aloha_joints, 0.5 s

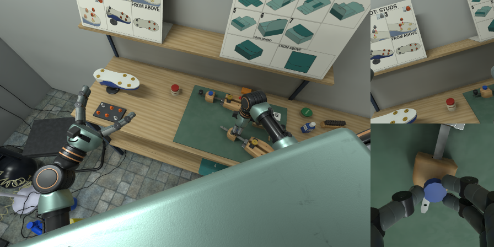R joints -4 25 89 26 -84 -142, 394 -382 87, 1 3 -100, -78 62 1, 18, tips 0 -17 144, 12 18 146, -12 19 147. L joints -21 8 124 92 -40 -5, 467 98 428, 71 -70 10, -65 -70 -31, 126, tips 0 75 145, 12 -74 147, -12 -74 147. Torso joints 920. Base. Camera 113 -22 863, 44 -15 -88, -33 -95 0
[-0.359, 0.148, 2.160, 1.609, -0.696, -0.090, 1.00, 0.000, 0.075, 0.145, 0.012, -0.074, 0.147, -0.012, -0.074, 0.147, -0.075, 0.434, 1.552, 0.460, -1.465, -2.480, 0.14, 0.000, -0.017, 0.144, 0.012, 0.018, 0.146, -0.012, 0.019, 0.147, 0.920, 0.000, 0.000, 0.000]

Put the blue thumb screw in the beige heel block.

[-0.359, 0.148, 2.160, 1.609, -0.696, -0.091, 1.00, 0.000, 0.075, 0.145, 0.012, -0.074, 0.147, -0.012, -0.074, 0.147, -0.073, 0.428, 1.540, 0.455, -1.455, -2.486, 0.03, 0.000, -0.012, 0.143, 0.012, 0.013, 0.144, -0.012, 0.016, 0.146, 0.920, 0.000, 0.000, 0.000]
